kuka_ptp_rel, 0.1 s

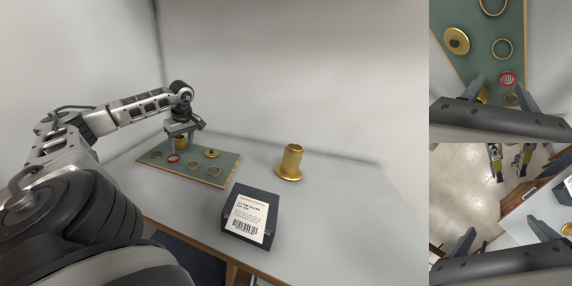R joints 123 41 -73 108 -51 115 -100, 306 -152 303, 0 0 -100, 0 100 0, 110. L joints 107 97 -96 102 -101 102 -83, 319 555 85, -1 20 -98, -100 -6 -1, 67. Torso joints 388. Base. Head 52 29. Camera 96 71 388, 54 68 -49, 78 -62 0

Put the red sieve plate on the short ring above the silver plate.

L: PTP_REL {A1 1.39, A2 1.43, A3 -2.09, A4 -0.27, A5 -0.88, A6 -0.75, A7 -0.91}
L: GRIP(66.2)
